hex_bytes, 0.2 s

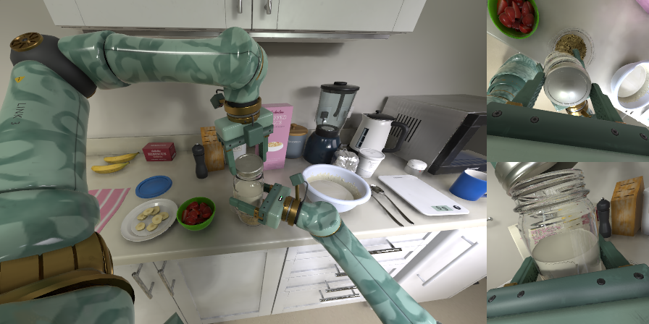R -2 309 341, -88 -1 48, 48 2 88, 80. L 11 209 334, 9 98 15, 87 -15 46, 73. Camera 454, 0 53 85, 100 0 0

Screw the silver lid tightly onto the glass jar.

8008008018008008005CE80881280D88E7A36EA6D3
